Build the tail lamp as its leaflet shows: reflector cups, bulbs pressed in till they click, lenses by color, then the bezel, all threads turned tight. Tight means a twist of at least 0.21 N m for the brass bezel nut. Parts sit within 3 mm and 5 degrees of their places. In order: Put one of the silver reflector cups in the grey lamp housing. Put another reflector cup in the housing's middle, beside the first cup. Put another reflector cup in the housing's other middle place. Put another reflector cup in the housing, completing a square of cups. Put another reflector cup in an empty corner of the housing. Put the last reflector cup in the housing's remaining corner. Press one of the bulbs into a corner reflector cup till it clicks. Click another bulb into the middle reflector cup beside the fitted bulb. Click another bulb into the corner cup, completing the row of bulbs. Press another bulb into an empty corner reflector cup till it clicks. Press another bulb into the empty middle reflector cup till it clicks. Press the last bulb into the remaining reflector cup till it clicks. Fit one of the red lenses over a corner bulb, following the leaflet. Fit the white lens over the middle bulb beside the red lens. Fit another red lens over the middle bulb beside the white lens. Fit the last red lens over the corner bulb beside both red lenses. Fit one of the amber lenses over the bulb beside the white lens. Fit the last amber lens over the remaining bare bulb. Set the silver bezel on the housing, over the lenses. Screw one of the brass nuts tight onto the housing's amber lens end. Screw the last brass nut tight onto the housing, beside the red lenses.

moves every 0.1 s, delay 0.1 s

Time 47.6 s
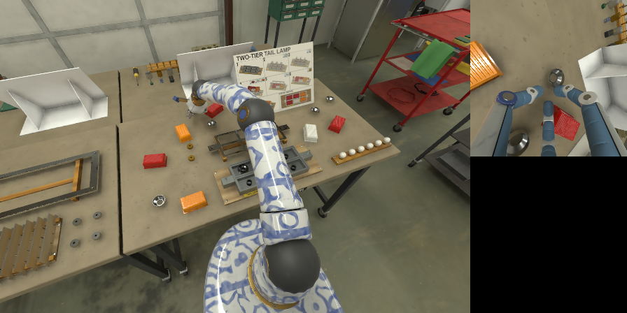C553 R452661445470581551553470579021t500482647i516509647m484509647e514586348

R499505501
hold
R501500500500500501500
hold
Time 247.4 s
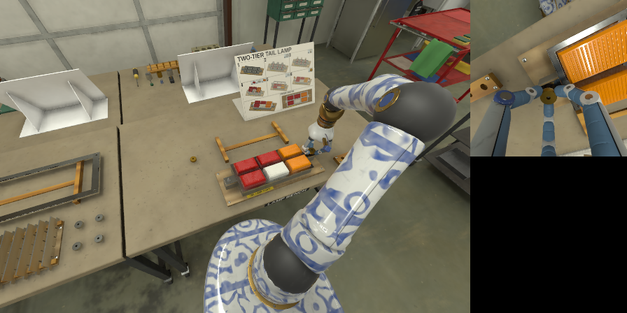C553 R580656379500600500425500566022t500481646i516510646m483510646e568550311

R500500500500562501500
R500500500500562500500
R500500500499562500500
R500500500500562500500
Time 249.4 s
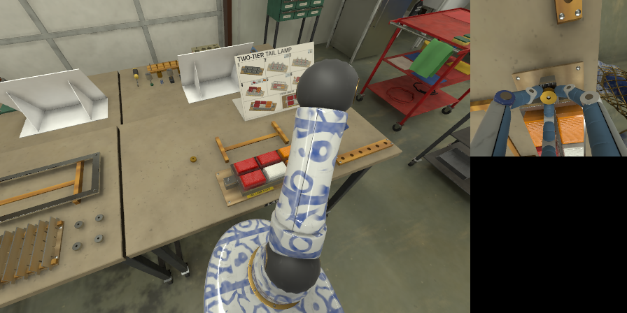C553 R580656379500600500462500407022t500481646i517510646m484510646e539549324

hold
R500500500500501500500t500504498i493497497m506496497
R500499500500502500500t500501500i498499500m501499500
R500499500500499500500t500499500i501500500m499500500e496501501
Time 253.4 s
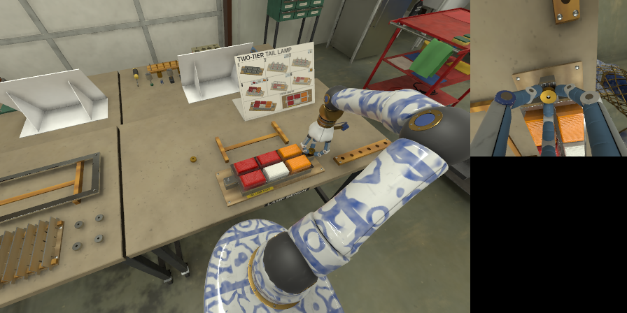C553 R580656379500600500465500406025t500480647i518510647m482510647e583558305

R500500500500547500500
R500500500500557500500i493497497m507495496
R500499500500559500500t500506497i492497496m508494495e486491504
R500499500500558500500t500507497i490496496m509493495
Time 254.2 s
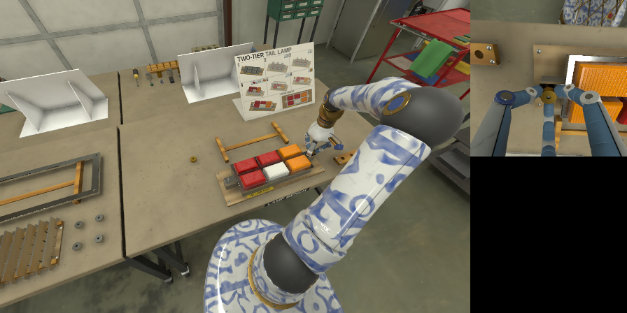C553 R580656379500600500402500521022t500481646i517509646m483510646e571552309

R500499500500559500500
R500500500500558500500
R500499500500559500500
R500499500500557500500e488498505
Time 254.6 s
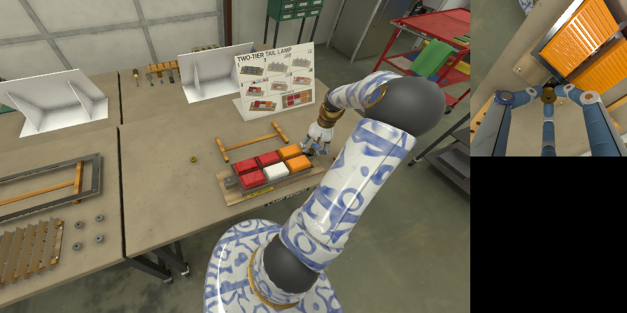C553 R580656379500600500452500588022t500481646i517509646m483510646e565549312

R500500500500558500500
R500499500500559501500
R500499500500558501500
R500500500500558500500
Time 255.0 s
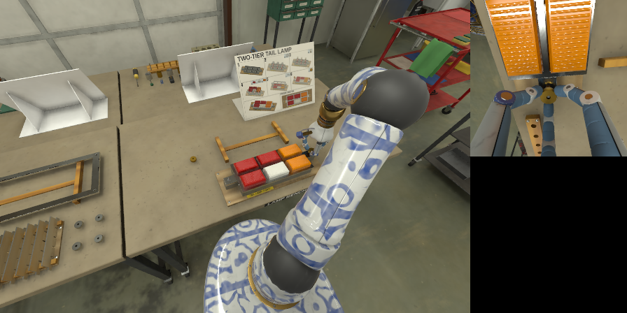C553 R580656379500600500534500594022t500481646i517509646m483510646e559548314

R500500500499559500500
R500499500500559500500
R500499500500558500500i490496495m509492495
R500499500500558500500e490500505
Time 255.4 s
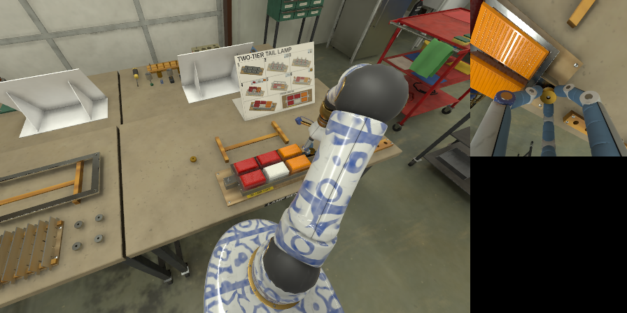C553 R580656379500600500593500537022t500481646i517509646m483509646e553547317

R500500500500558500500
R500500500500558500500
R499499500500558500500
R500499500500558500500
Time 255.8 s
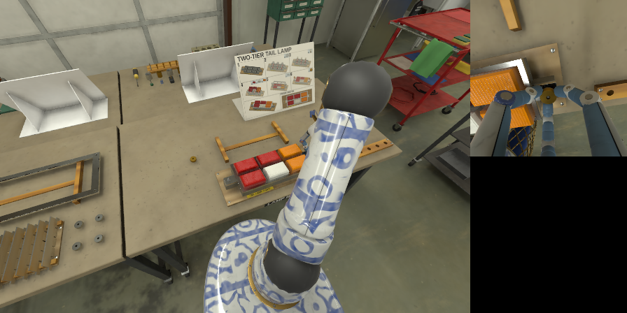C553 R580656379500600500589500455022t500480646i516509646m483509646e548548319

R500500500500559500500
R500500500500558500500
R500500500499558500500
R500500501499558500500e489503506
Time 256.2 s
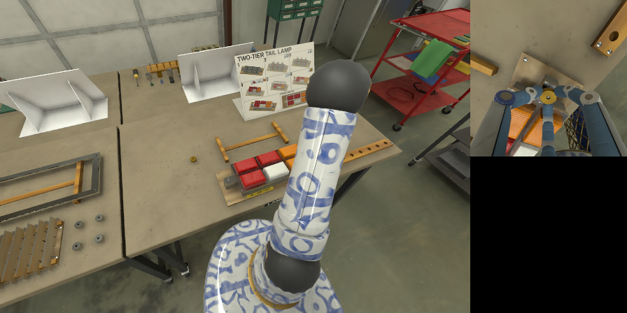C553 R580656379500600500525500403022t500481646i516510646m483509646e542548322

R500500501500554500500
R500499500500535500500e489503505
R500499500500514500500
Rt500506497i493496497m508495496
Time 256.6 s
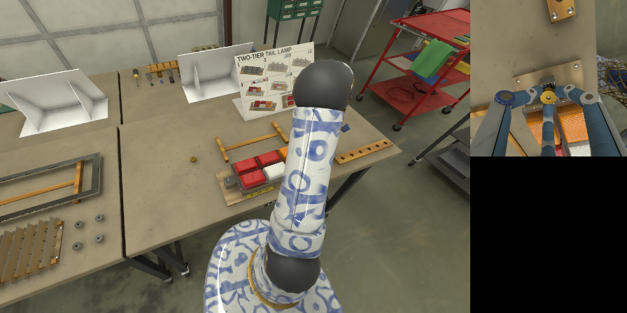C553 R580656379500600500456500410022t500481646i516510646m483509646e537550325

Rt500505498i494497498m507495497
Rt500504499i496498499m505497498
R500500500500500500500t500501499i498499499m502499499
R500500500500501500500t500499500i500500499m499500500e495502503
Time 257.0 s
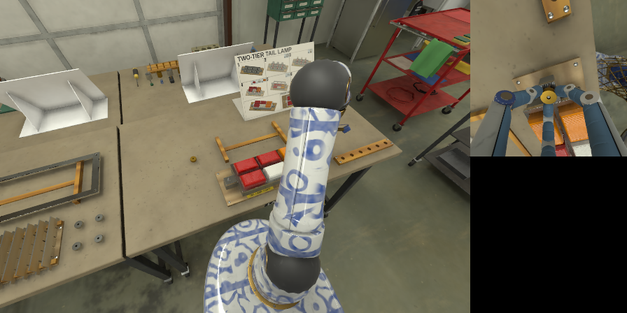C553 R580656379500600500454500411023t500481646i517510646m483509646e537550325

R500499500500499500500t500499500i501500500m499500500e494502503
R500498500500493500500t500498500i502501500m499500500e496501501
R500498500500473500500t500498500m498501500
R500499500500453500500
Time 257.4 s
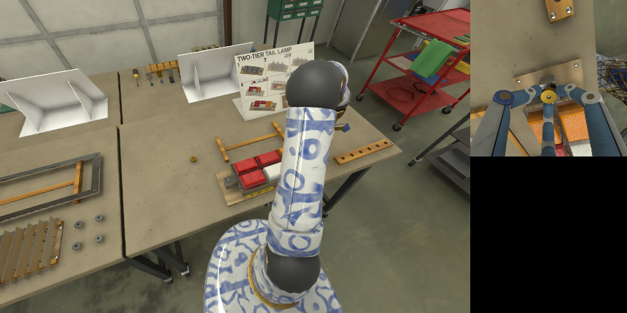C553 R580656379500600500461500408027t500479646i518511646m481510647e535550326

R500500500500442500500
R500500500500439500500t500499500
R500500500500439500500t500499500i501501500m499501500
R500499500501440500500t500499500i502501500
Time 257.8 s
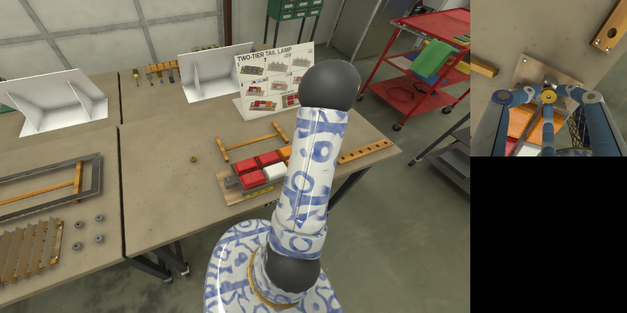C553 R580656379500600500542500409029t500477646i519511646m480511647e540549323

R500499500501440500500t500499500
R500500499500440500500
R500500500500440500500e516497492
R500500500500439500500
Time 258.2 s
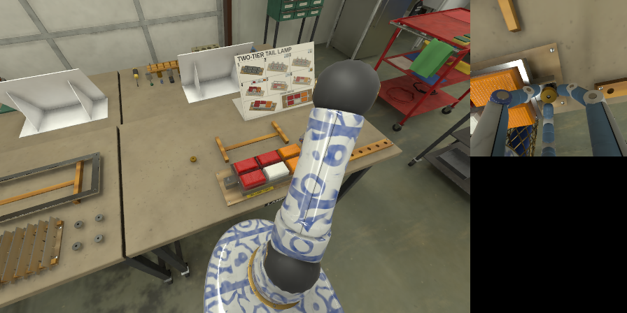C553 R580656379500600500596500473032t500476646i521512646m479512647e545548321

R500499500500440500500
R500500500500440500500
R500499500501440500500
R500499500500440500500
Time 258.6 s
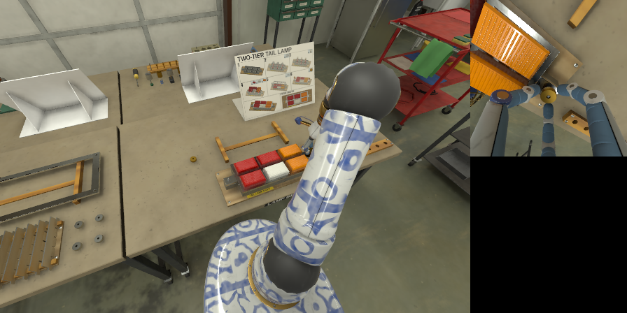C553 R580656379500600500582500557032t500476646i521512646m479512647e551547318

R500499500500440500500
R500500500500439500500
R500500500500440500500
R500500500500441500500e517503493
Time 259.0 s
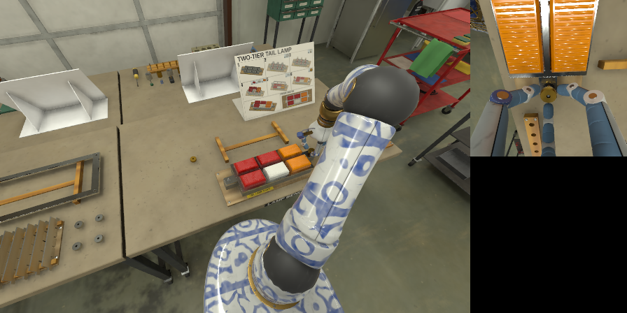C553 R580656379500600500508500600032t500476646i521512646m479512647e556547315

R500500500500441500500
R500500500500440500500
R499500500500439500500
R500500500500440500500
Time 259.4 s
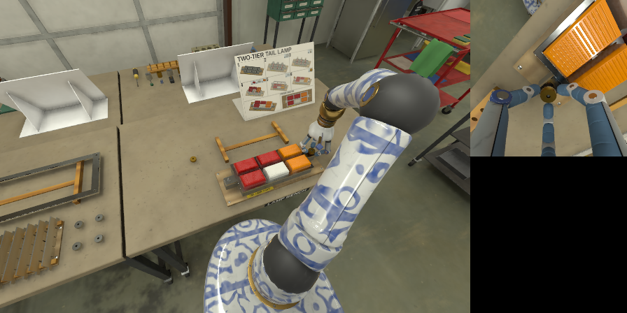C553 R580656379500600500429500571032t500476646i521512646m479512647e563549312

R500500499500440500500
R500500499500441500500
R500500500500440499500
R500500500501440499500e518508493
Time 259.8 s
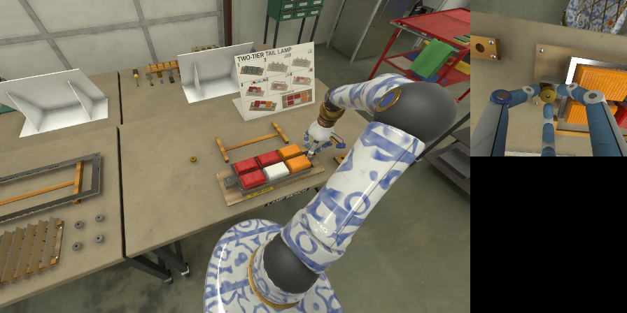C553 R580656378500600500400500491032t500476646i521512646m479512647e569551310

R500500500500440500500
R501499500500442500500e522512492
R500500500500454500500
R500501500500468500500t500502500i499499500m503499500
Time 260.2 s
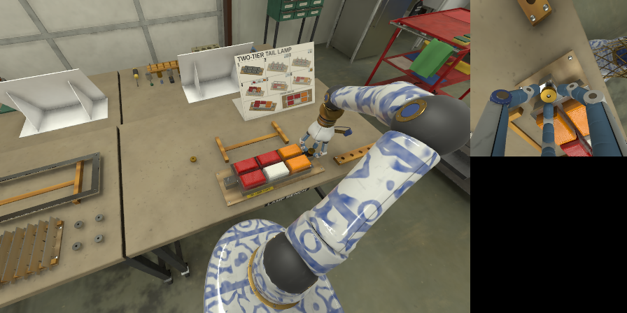C553 R580656379500600500440500420032t500476646i521512646m479512647e577554307

R499501500500481500500t500504500i497498500m505498500
R500500500501492500500
R500500500500501500500t500504501i497498501m504497500
R500500500500510500500t500504501i497498501m501500500
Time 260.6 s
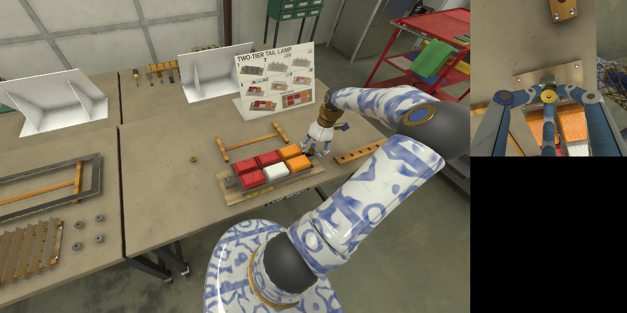C553 R580656379500600500461500408026t500479646i519511646m482510647e580556306

R500501500500528500500t500501500i499500500m502499499
R500500500500546500500t500503498i495497497m506496497
R500500500500556501500t500507496i491495495m510493495
R500499500500558501500t500509495i489495494m511492494
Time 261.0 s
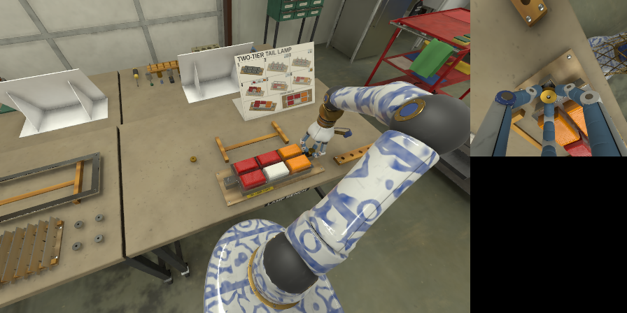C553 R580656379500600500423500436024t500480647i518510647m484510647e577554307

R500499500500558500500
R500499500500558500500i490495495e486494505
R500499500500558500500
R500499500500558500500
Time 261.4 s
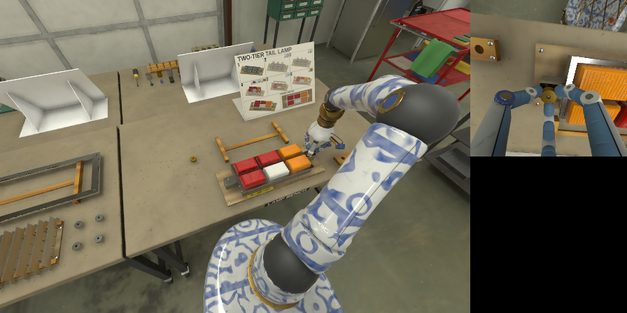C553 R580656379500600501401500515022t500480646i517509646m484510646e570551310

R500499500499558500500
R500499500499558501500
R500499500500558501500
R500499500500558500500
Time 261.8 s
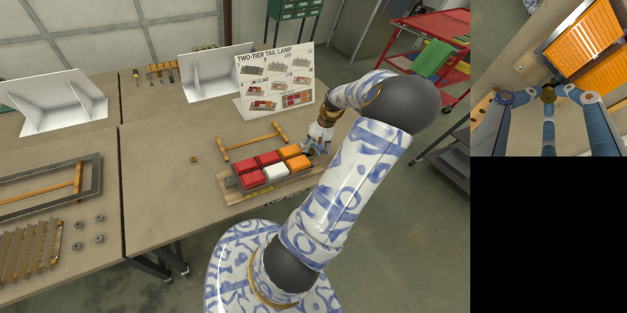C553 R580656379500600500446500584022t500480646i517509646m484510646e564549312

R500499500500557500500
R500499500500558500500
R499499500500558500500e489498505
R499499500500558500500i490496495m509492495
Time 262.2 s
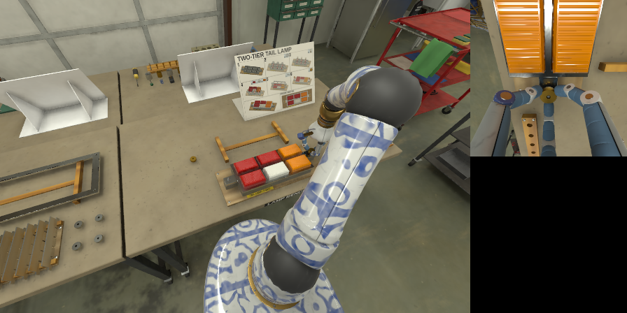C553 R580656379500600500526500597022t500480646i517509646m484510646e558548315

R500499500500558501500
R500499500500557501500
R500499500500558500500
R499499500500558500500
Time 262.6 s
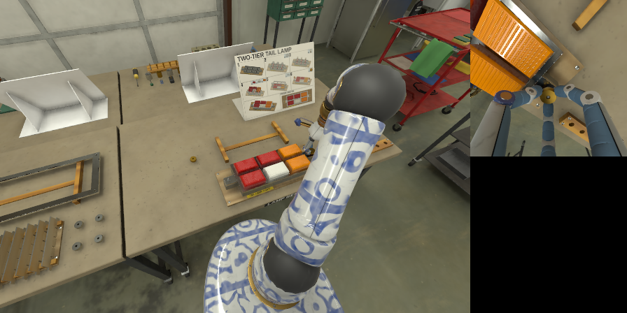C553 R580656379500600500589500545022t500480646i516510646m483509646e553547317

R499499500500558500500
R500499500500558500500
R500499500500558500500
R500499500500558500500e489501505
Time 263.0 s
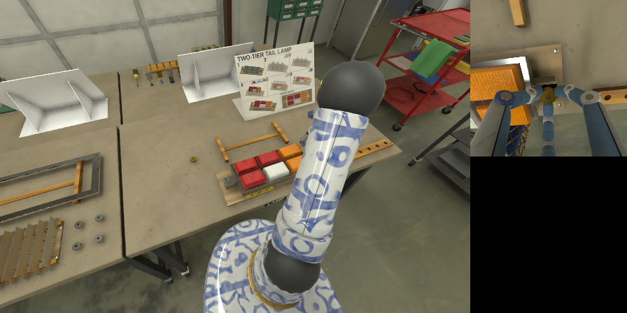C553 R580656379500600500593500464022t500480646i516510646m483509646e547548320

R500499500500558500500
R500499500500558500500
R500499500500558500500
R500499500500558500500i492494496m511493495
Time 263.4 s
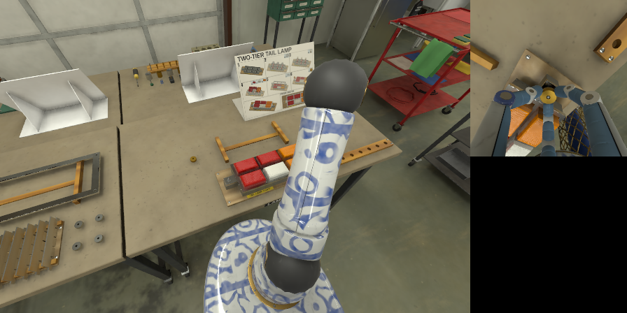C553 R580656379500600500535500406022t500480646i516510646m483509646e542548322

R500499500500558500500
R500499501499554500500
R500499501500534500500
R500499500500513500500
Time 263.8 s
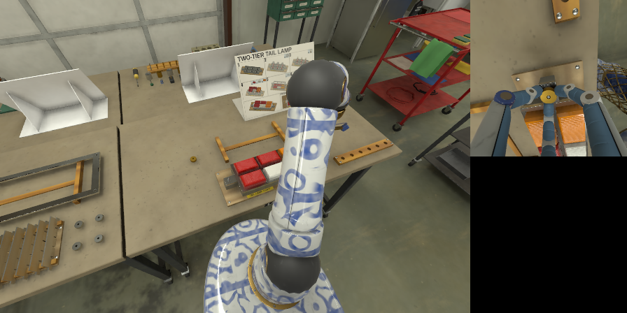C553 R580656379500600500458500409023t500481646i517510646m484510646e536550326

hold
Rt500507498i491496497m508493496
Rt500505498i493497497m506494497
hold
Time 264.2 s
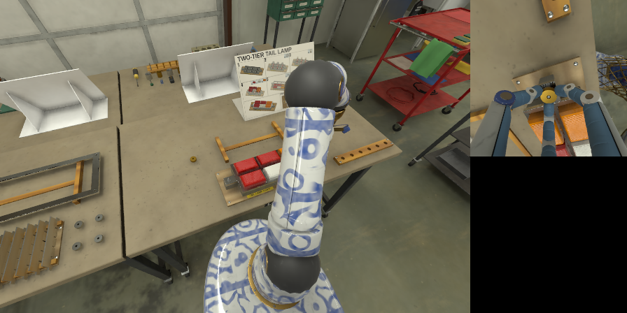C553 R580656379500600500454500411023t500480646i517510646m484510646e535551326

R501499500
hold
hold
R501499500500501500500t500503499i497498499m503497498
Rt500499500i500499500m501500500
